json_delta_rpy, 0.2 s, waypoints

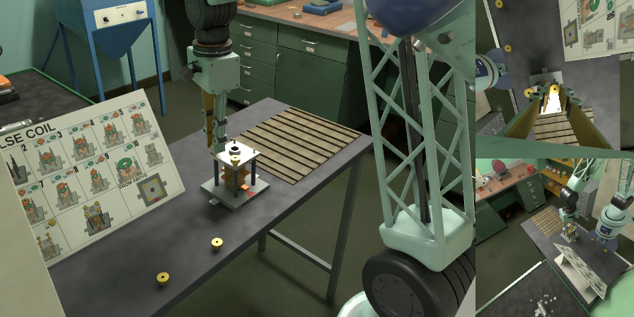R 576 -216 153, 0 0 -100, 88 -48 0, 23. Base. Camera 57 509 693, 44 -71 -55, -85 -53 0

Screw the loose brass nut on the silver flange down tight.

{"arm": {"position": {"x": 0.9, "y": 0.4, "z": -3.0}, "rotation": {"roll": 0.0, "pitch": 0.0, "yaw": -21.0}, "grip": 0.08}, "base": {"forward": -0.1, "left": -0.1, "turn_left": 0.0}}
